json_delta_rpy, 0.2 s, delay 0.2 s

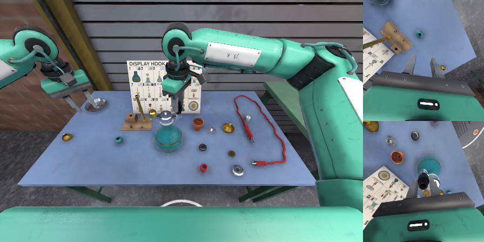R 481 14 241, 0 1 -100, -88 48 1, 29. L 480 362 237, 0 0 -100, -64 77 0, 40. Base. Head 0 48. Camera 133 2 543, 67 0 -75, 0 -100 0

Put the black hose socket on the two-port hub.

{"right": {"position": {"x": -0.1, "y": -0.4, "z": -7.3}, "grip": 0.00}}
